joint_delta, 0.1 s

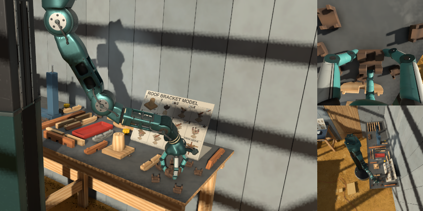R joints -7 21 57 27 -46 136, 541 89 25, 0 0 -100, -79 -61 0, 62, tips 0 -39 153, 36 21 153, -32 19 152. Torso joints 752. Base. Camera 517 -1134 696, -5 96 -29, 100 7 7

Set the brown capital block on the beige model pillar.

R500497512496491506485t500508498i491494498m505496499 B500500500
